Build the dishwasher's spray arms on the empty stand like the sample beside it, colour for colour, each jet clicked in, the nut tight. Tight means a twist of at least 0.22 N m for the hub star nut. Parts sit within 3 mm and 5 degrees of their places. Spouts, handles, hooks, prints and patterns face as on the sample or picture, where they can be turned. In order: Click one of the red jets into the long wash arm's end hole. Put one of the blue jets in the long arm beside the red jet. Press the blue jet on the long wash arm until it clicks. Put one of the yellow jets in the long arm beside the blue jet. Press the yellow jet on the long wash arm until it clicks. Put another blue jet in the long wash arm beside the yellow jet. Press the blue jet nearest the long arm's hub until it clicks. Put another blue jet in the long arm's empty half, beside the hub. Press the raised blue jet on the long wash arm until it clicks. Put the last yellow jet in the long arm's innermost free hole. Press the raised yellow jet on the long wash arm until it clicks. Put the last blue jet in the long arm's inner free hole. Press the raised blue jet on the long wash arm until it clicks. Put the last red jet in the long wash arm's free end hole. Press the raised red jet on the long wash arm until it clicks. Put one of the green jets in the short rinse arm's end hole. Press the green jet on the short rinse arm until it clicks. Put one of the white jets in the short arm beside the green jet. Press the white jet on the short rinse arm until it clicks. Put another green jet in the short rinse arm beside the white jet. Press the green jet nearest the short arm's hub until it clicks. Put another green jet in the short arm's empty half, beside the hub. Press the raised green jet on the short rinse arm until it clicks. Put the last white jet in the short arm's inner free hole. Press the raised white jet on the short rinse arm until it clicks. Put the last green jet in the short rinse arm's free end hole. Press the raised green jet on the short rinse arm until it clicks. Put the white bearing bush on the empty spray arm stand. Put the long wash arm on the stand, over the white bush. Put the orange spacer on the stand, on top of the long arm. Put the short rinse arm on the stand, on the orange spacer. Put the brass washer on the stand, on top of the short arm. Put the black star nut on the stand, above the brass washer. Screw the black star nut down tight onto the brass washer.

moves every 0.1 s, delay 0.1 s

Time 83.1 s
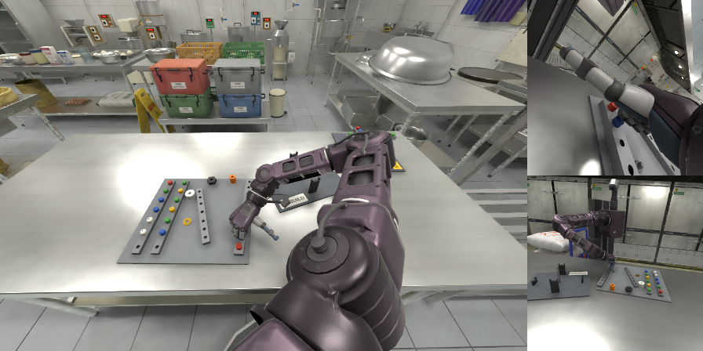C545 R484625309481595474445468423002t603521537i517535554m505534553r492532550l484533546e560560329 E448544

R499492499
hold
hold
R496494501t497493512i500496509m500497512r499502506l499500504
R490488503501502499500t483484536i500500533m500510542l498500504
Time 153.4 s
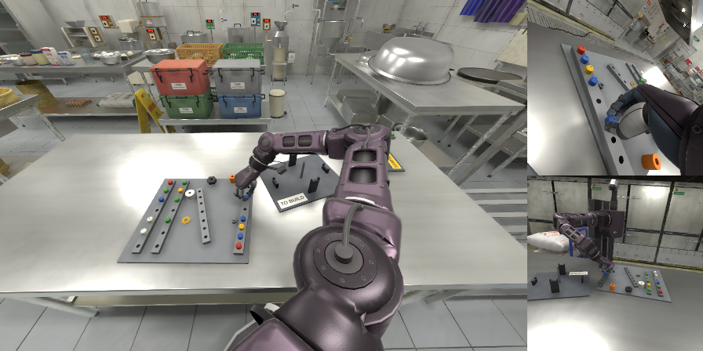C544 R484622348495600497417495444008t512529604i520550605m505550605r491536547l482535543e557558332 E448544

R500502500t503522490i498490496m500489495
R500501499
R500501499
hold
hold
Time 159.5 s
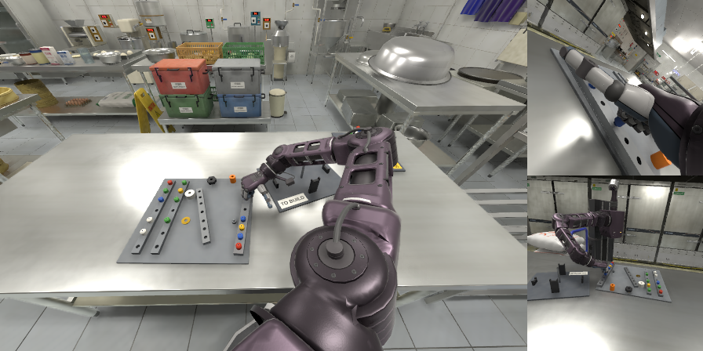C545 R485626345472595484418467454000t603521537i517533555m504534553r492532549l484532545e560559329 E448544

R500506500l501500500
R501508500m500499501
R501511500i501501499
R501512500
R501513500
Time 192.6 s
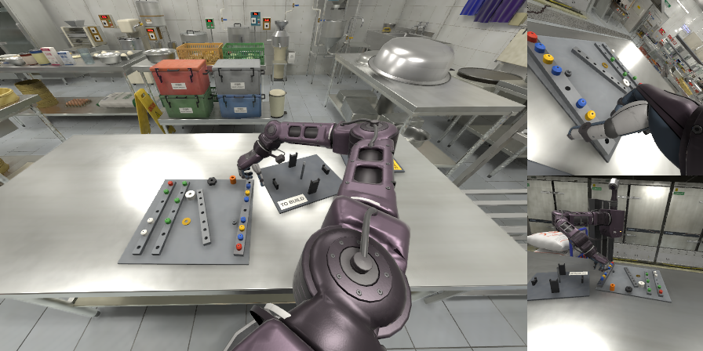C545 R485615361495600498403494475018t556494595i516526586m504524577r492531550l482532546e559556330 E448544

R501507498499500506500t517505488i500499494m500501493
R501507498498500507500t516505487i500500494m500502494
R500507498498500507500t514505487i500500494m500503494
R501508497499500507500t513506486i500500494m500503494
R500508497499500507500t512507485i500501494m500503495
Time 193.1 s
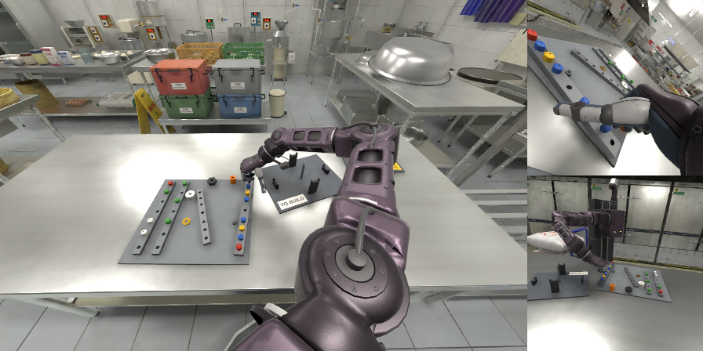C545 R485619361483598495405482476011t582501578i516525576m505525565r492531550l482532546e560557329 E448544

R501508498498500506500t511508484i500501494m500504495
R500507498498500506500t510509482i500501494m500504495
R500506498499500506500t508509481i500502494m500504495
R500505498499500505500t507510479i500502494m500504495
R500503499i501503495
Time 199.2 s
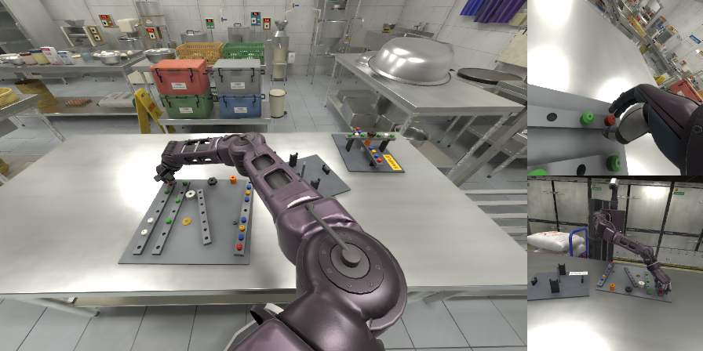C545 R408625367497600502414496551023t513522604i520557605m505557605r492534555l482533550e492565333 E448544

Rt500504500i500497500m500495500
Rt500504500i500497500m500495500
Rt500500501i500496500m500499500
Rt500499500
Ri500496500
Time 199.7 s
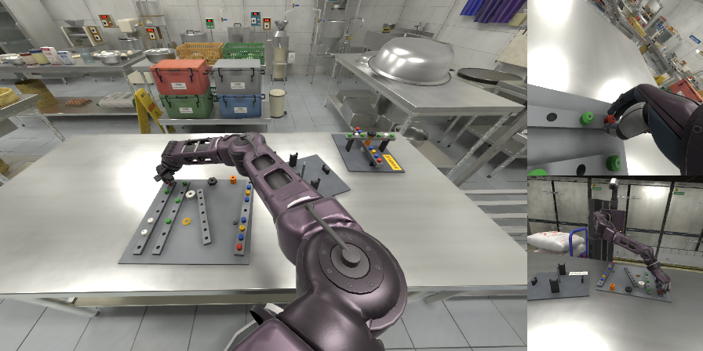C545 R408625367496600502414496551012t513527605i520552605m505551606r492534555l482533550e492565333 E448544

Rt501509498i500499500m500496499
Rt502518494i499496498m500492497r500500498l501500498
Rt502524491i499492497m499489495
Rt501517494i499492497m499491496r500500497
Rl501500498
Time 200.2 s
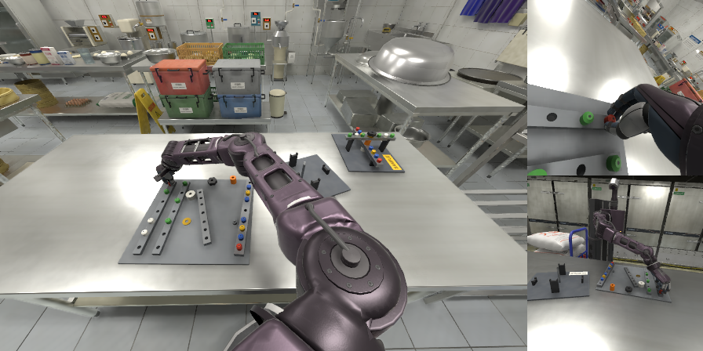C545 R408625367497600502414496551009t513530604i520552605m505551606r492534554l482533549e492565333 E448544

Rm500491496r500500498
R501495499r500500498l501500498
R502489499
R509485499r500500498l500500498
R520484498
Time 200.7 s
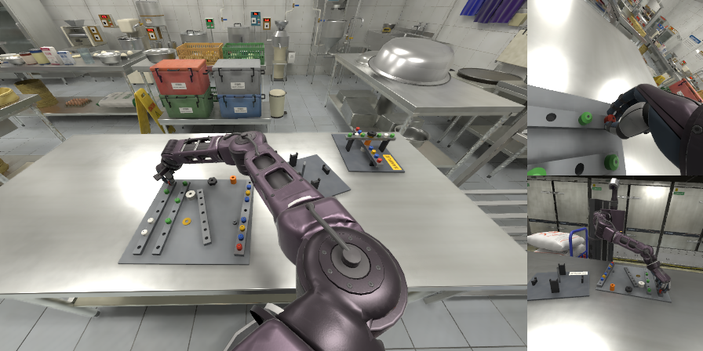C545 R409624367497600502414496551009t513529604i520551605m504550605r492534551l483533546e493564334 E448544

R534484499r500500498l500500498
R545484500t501517494i498491497m500491496r500501498l500501499
R552486500t501519492i498490496m500490495l500501499
R554488499t501521491i498489496m500489495e556489505
R555490499t501522490m500488494r500501499l500501499
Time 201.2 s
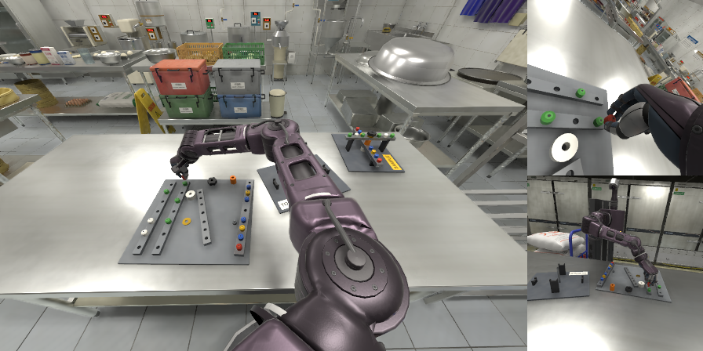C545 R427616367496600503414495551009t513530604i520551605m505550605r492534548l482533544e513559339 E448544

R556494499i498489496
R556498500t501522491
R556502500
R555505500r499501499l500501500
R555507500t501518492i498490496m500490495
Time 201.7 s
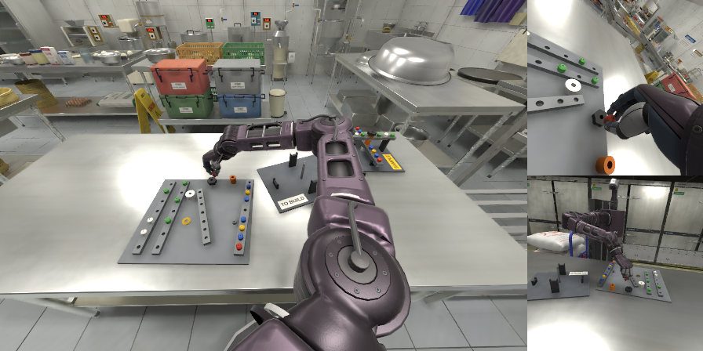C545 R457613368496600503414495551008t513530604i520551605m505550605r492535547l482534543e542556337 E448544

R552508500t500516494i498492497m500491496
R549508500t500515494
R539507499
R526505499
R513503499
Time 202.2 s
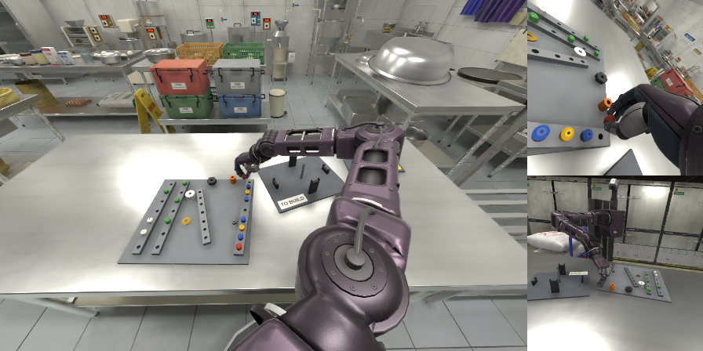C545 R482617369496600503414495551009t513529604i520551605m505550605r491536547l482535543e562556328 E448544

R505501500
hold
hold
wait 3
R498500499
hold
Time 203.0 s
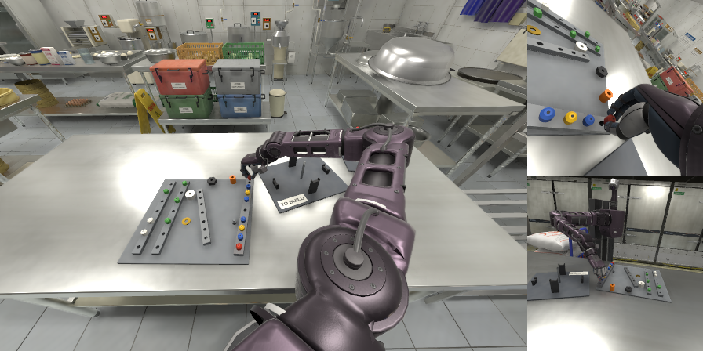C545 R486618369496600502414496551009t513529604i520551605m505550605r491536547l482535543e565556326 E448544

hold
R499499499
hold
R499500499
R499505500
R499511500
R499513500
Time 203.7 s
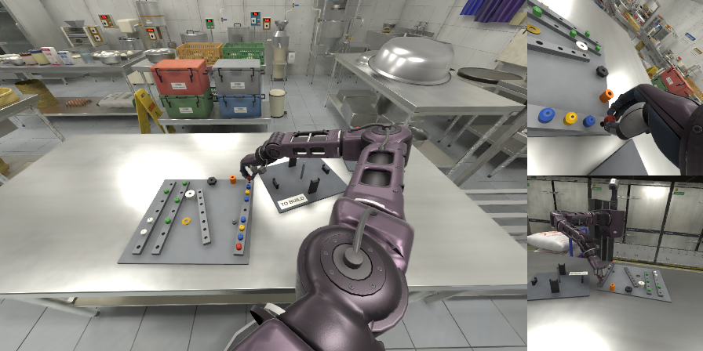C545 R486619369496600502414496551009t513529604i520551605m505550605r491536547l482535543e564556327 E448544

R499511500
R499508500
R500509500t501518493i498492497
Rt502521492i498491497m499490495
Rt502523491i498490497m499489495
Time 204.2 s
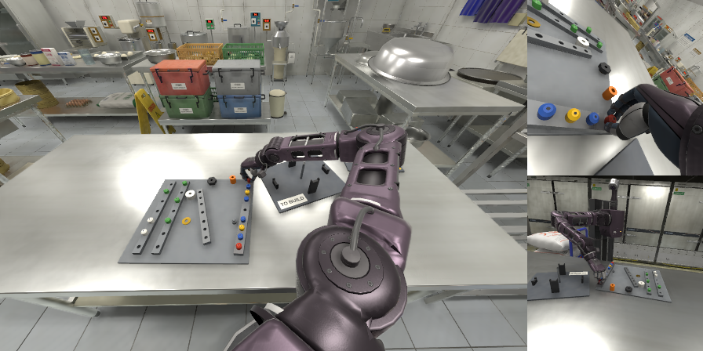C544 R485623370496600503414495551009t512529604i519550604m505550605r491536547l482535543e562557328 E448544

R500503499
R500500499i499490496m500489495
R499500499
hold
hold
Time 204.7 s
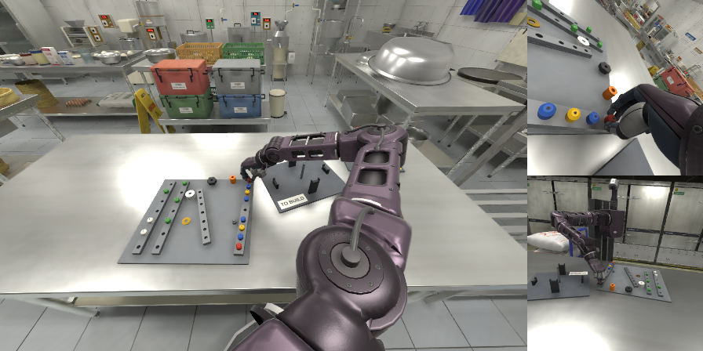C545 R486623369496600502414496551008t513529604i520551605m505550605r491536547l482535543e563556327 E448544

R499500499t501511496i499494498m500494497
Rt499500500i499500500m500499500
R499499499t500498500i500502500m500502500
R499497499t500496500i500504500m500504500
R499491499t500490499i500510500m500510499r500500501l500500501
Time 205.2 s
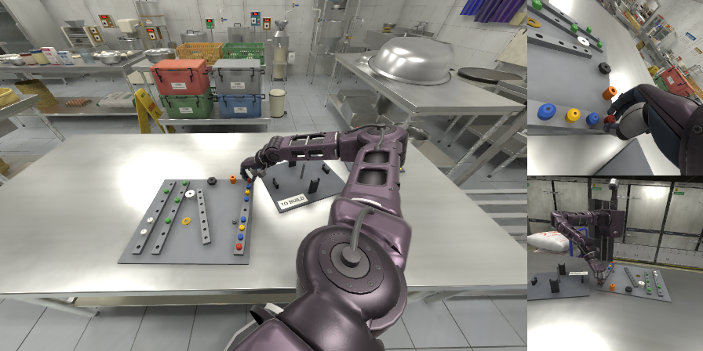C545 R486623369497600502414496551013t513527605i520553605m505552605r491536547l482535543e563556327 E448544

R500485499t500490500i500510501m500510500r501497503l500498504
R500482499t500493500i500505500m500506500r500498505l500499503
R500481499t500498500r500499503l501498504
R499488498i500499500r500500502l500500502
R499495499r500500502
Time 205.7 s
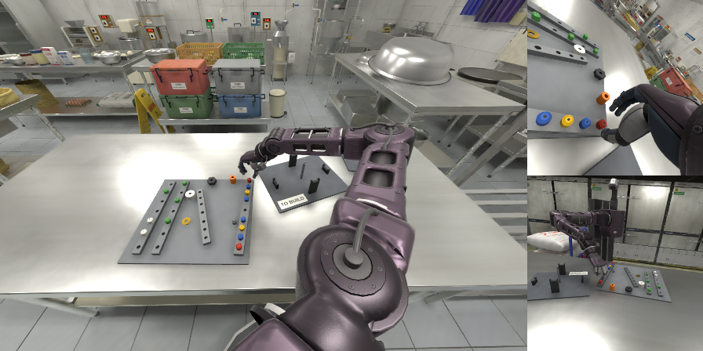C545 R486615369496600502414496551031t513518604i520561605m505561605r492534551l482533547e565556326 E448544

Rl500500501
Rr500500502l500500501
Rt507491500i498495500m498494500r500498497l501498498
Rt508484501i499494500m498493500
Rt508485502i499490498m499491497
Rt508489500i500490497m500491496
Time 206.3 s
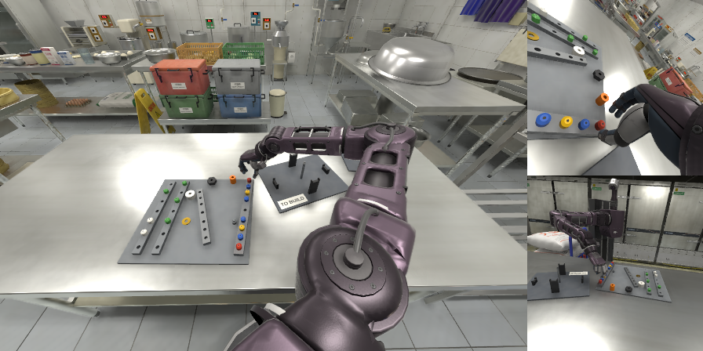C545 R486614369496600502414496551034t518511605i519557605m504557605r492532551l482532547e565555326 E448544

Rt508490499i500490497m500491496r500500499
Rt508491498i499491497m500491496
Rt508493498i499491496m500492495
Rt509497498i499491496m501492495
Rt510500497i499492495m501492494
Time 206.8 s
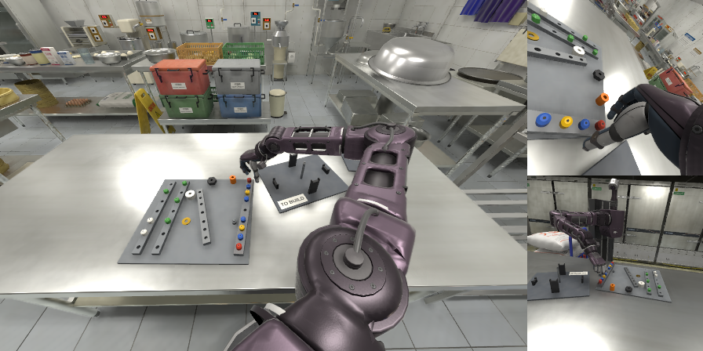C545 R486614369496600502414496551037t530493604i518542601m504543599r492532549l482532546e565555326 E448544

Rt511500497i499492495m500493494
Rt510500497i499492494m500493494
Rt507500498i499494495m500493494
Rt507500498i500496496m500494493
R499500499t520503491i499496493m500490485
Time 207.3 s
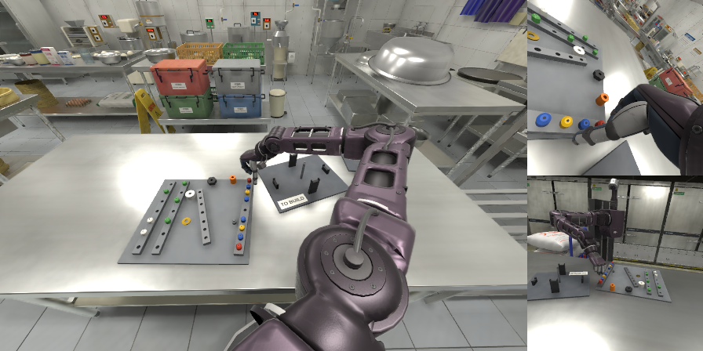C545 R486614369496600502414496551025t545493600i517530593m504532590r492532549l482532546e565555326 E448544

R499503498501500502500t520503490m500492486
R499506498503500504500t521504488i499498494m500495488
R499507498504500506500t518505487i500499494m500500492
R499507497503500506500t516505487i500499494m500502493
R499507497503500506500t515506486i500499494m500502494
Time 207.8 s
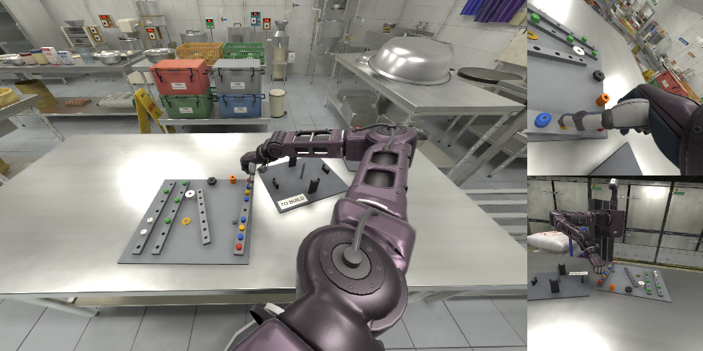C545 R485616369491599506414490551014t572497586i516525583m504522572r492532549l482532546e566556325 E448544

R498507498504500506500t513506486i500499494m500503494
R499508498504500506500t512507484i500500493m500503494
R499508497504500506500t511508482i500500494m500503494
R499508497504501506500t510509481i500501494m500504495
R498508497504500506500t508508483i500501494m500504495
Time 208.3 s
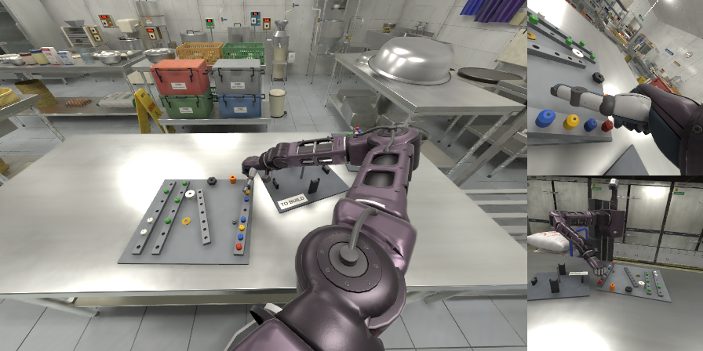C545 R485621368480597512416477550005t593508563i516525573m504527561r492532549l482532546e567556324 E448544

R498507497503500505500t506509482i500502494m500504495
R498505497502500504500t504507486i500502495m500504496
R499503498501500503500t502505491i501502495
Ri501503495
Ri501503495
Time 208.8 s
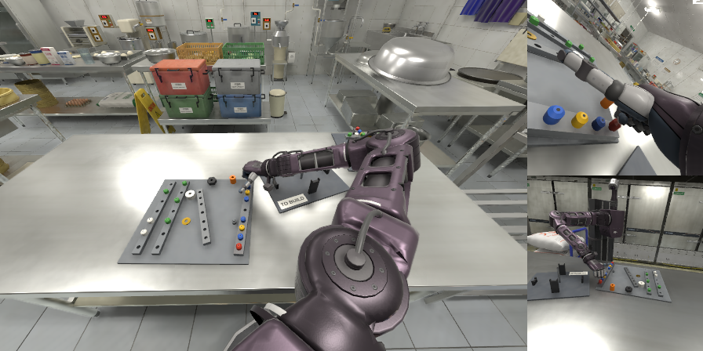C545 R484624368472595516419468549000t603519538i516527564m504533554r492532549l482532546e568557324 E448544

Ri500503495
Ri500503495
Ri500504496
R499503499i500501499l501500500
R499509499i500501499
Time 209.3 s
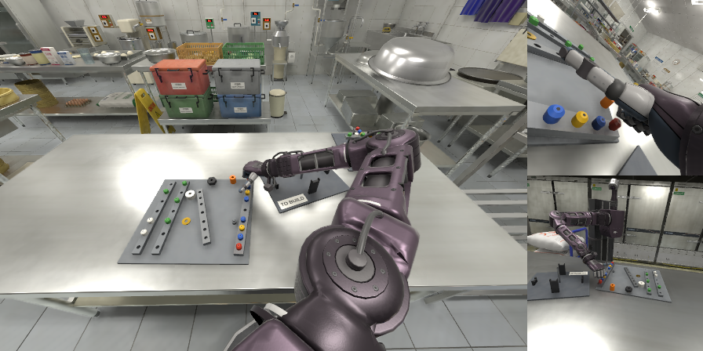C545 R484624368472595516419467549000t603520537i517532556m504533554r492532549l482532546e568557324 E448544

R499511499i500501499
R499509500l501501500
R500506499
R501506498i500501499l501501500
R501508498500500499500l501500500
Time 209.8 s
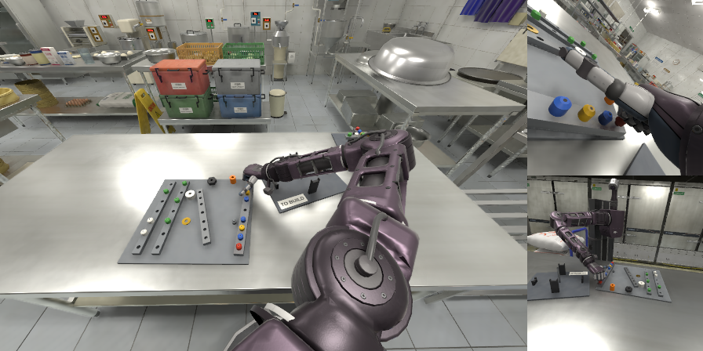C544 R484628368471594517419467548001t603520537i517534554m504534553r492532549l483532546e566558325 E448544

R502509500
R502510501499500499500l501500500
R502509501
R501508499m500499501
Rm500500501
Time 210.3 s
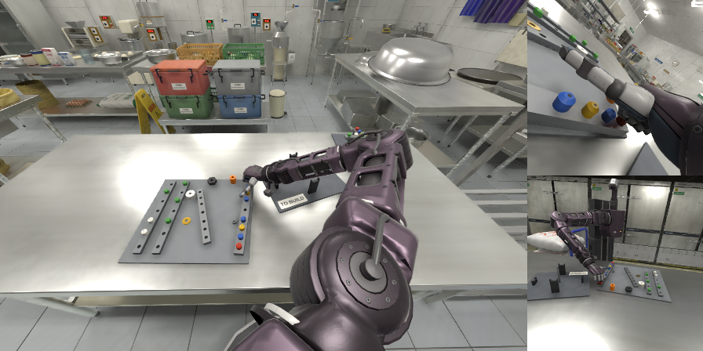C544 R484629369471594518419466548002t603520537i517535554m504535552r492532549l484532546e565559327 E448544

hold
R502508498m500499501
hold
hold
R501500499m500499501
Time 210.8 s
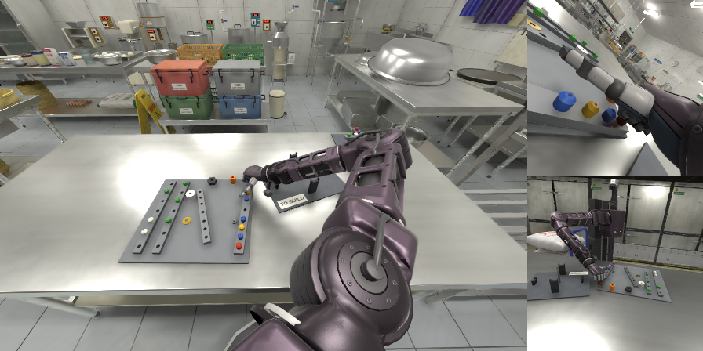C544 R484629369471594518419466547002t603520537i517535554m504536552r492532549l484532546e565559327 E448544

R501492500
R500480500
R499471499
R499477498e506491497
R499490499e502494499
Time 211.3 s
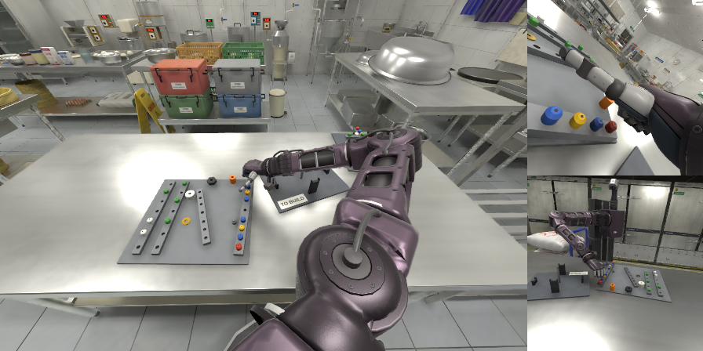C545 R484621368472595516419468548002t603520537i517535554m504535553r492532549l484532546e568557324 E448544

Re500498501
hold
hold
R497494497500499500500t498496507i500497505m500497507r499501505l500500502
R492489494500497499500t486485532i500498528m500504536r499502506l498500505
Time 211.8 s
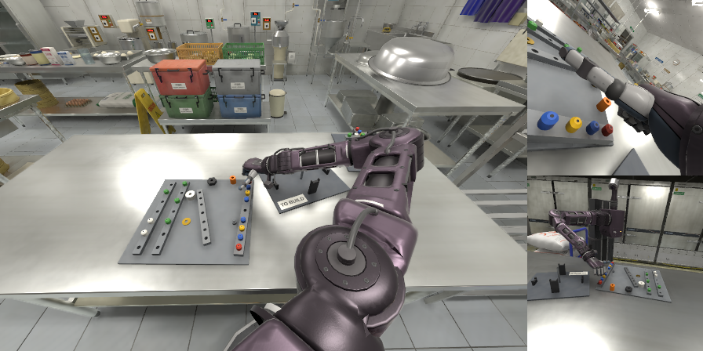C545 R484621368472595516419468548002t603520537i517535554m504535553r492532549l484532546e568556323 E448544

R481492487500492497500t466480550i502517548m501524551
R470497480500487496500t443482554i503527544
R463500476500484495500t425494538i503526524r500500501
R460502474500483495500t440501519
R460503473500483495500t465508505
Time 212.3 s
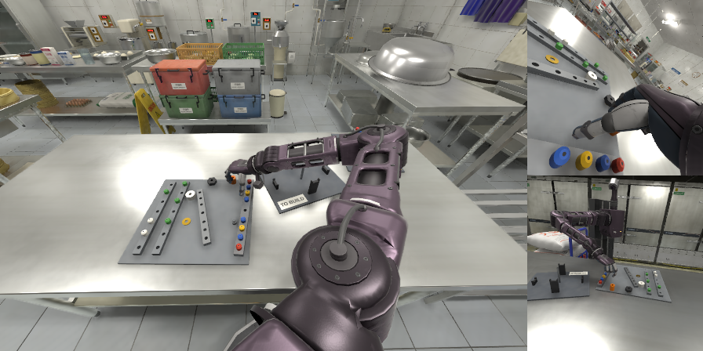C545 R471618359475596511409473531046t535498603i519556605m505557605r491534555l482532550e563557327 E448544

R461502474500484495500t487509500
R461502473500483495500t497509500
R461502474500483495500t499512500
R461501474499483495500t500512500
R462501474499483494500t500505499i500498499m500498499l501500499
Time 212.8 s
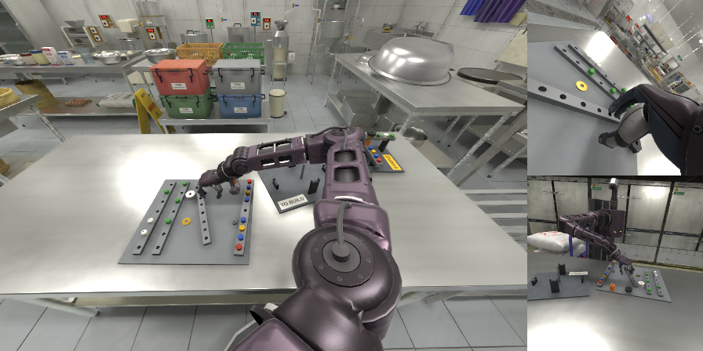C545 R451620345482598504402482501033t513512605i520558606m505558605r491534556l482532551e547562335 E448544

R461502474500483495500t501519495i499491497m500491496r500500498l501501498
R460502473500483495500t500506499i500498499m500498499r500500499l500500499
R461502473500484495500t501516497i499495499m500495499r500500498l500500499
R462502474500484495500t499495502i501506502m500506503r500500501l500500501
R468504478500486496500m500505502
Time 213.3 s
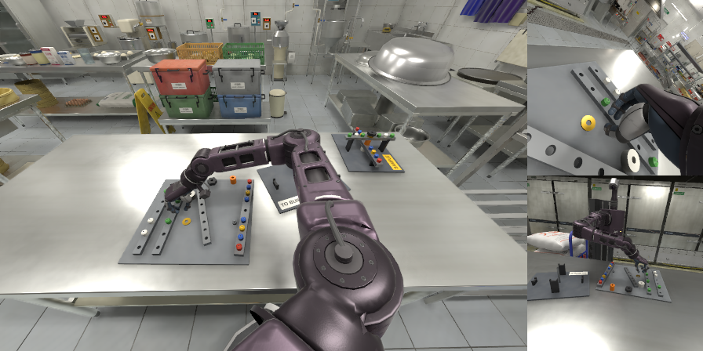C545 R431621331492600499405492471011t513529602i519552604m505552603r491534554l482533549e524566339 E448544

R476507483500489497500
R487510490t500496501
R495510496
R500507498500500500500
hold
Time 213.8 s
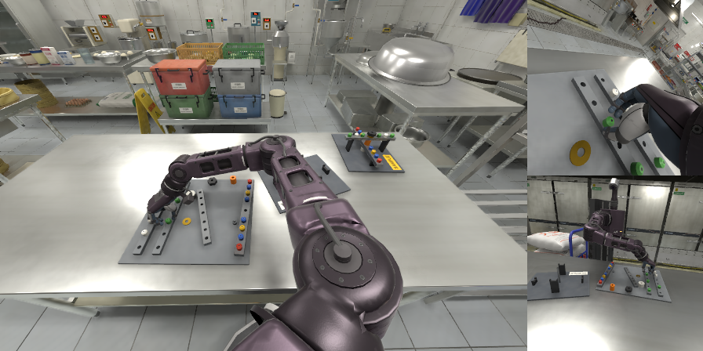C545 R422625325496600498409496459024t512521605i520558606m505558605r491534555l482533550e509569337 E448544

hold
R500499499
hold
hold
hold
R501499499
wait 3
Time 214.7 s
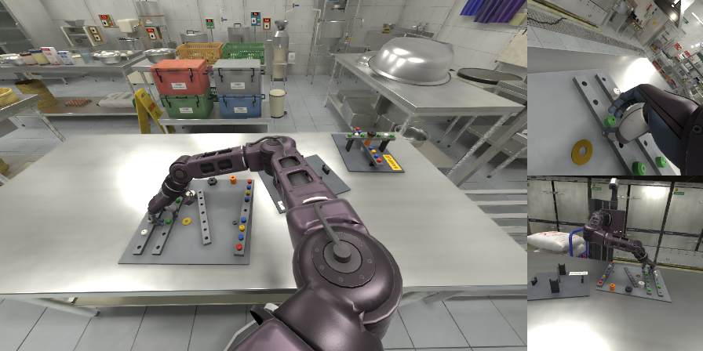C545 R423625325496600498409496459025t512521605i520558606m505558605r491534555l482533550e510570337 E448544

Rt500507500i500494500m500495500
hold
Ri500494500m500495500
Rt500506500i500494500m500495500
Rt500505500i500494500m500495500
Rt500502499i500496499m500499499
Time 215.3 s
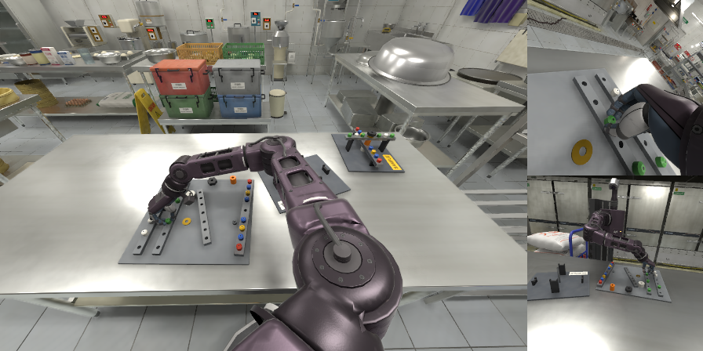C545 R423625325496600498409496459012t512527605i520551606m505552606r491534555l482533550e510570337 E448544

Rt501511496i499495497m500496497r500500499l500500499
Rt502520492i498492496m499492496r500500497l501500498
Rt503522491i498491496m499491496
Rl501500498
Ri498490496m500490495r500500498l501500498
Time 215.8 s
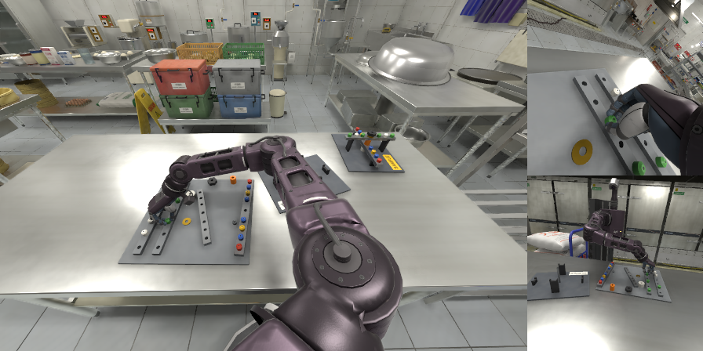C545 R423625325496600498409496459008t512530604i521549605m504551605r492534553l482533548e510570337 E448544

Rr500500498
R500496499t503520492i497489496r500500498l500500498
R501491498
R507488496t503521491m500489495r500500498l500500498
R515489493r500500498
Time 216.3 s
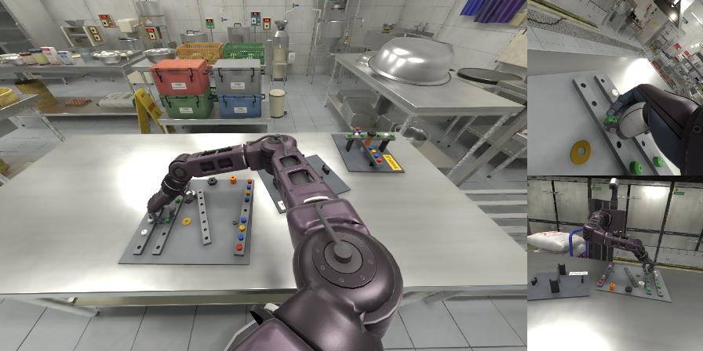C545 R423623325496600498409496459008t513530604i520549605m505551605r492534550l482533546e510569338 E448544

R526491489i497488495l500501498e526490504
R537494484t503522490r500501498
R544497480
R546498479
R544498481
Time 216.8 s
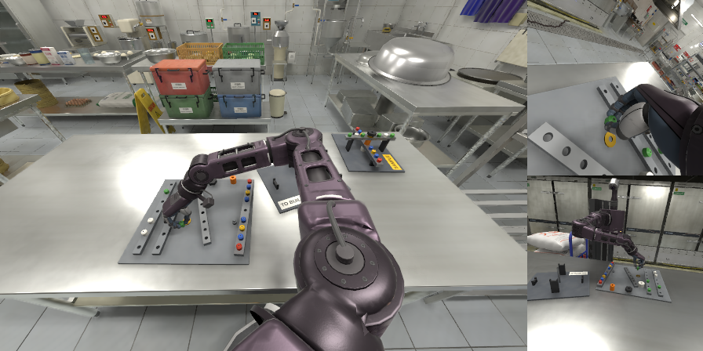C545 R440620318496600499409495459008t513529604i519549605m505551605r492534548l482534543e525565339 E448544

R538498483
R530498486
R519499491
R510500495
hold
